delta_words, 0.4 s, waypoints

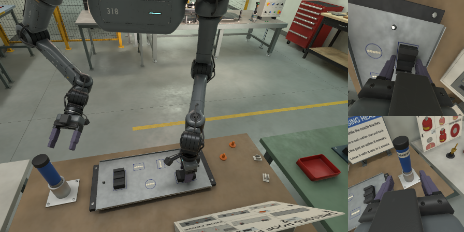R -405 576 460, -9 45 -89, -100 0 10, 72. L 86 708 436, 0 100 -1, 23 -1 -97, 55. Base. Camera 758, 3 66 75, 100 -5 0

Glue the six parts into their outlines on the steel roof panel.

R right 0 L right 23 up 40 away 8 cw 1 close 20 B500500500
